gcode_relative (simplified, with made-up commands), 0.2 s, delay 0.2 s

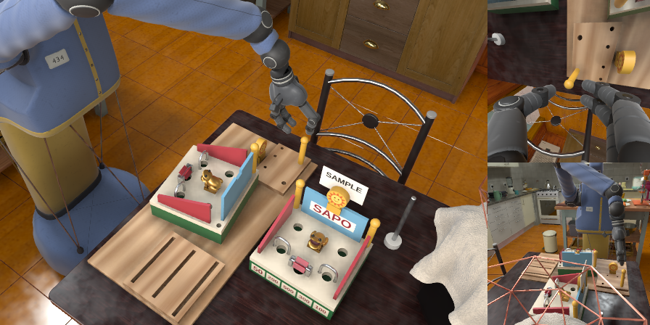R 847 204 190, 30 17 -94, -95 8 -29, 46, tips 0 -35 177, 15 33 178, -15 33 178. Base. Camera 1229 -756 1139, -34 58 -74, 84 54 3

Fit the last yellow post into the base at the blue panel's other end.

G91 G1 X2.3 Y1.7 Z-6.6 A-1.3 B-2.3 C5.2 S45.9
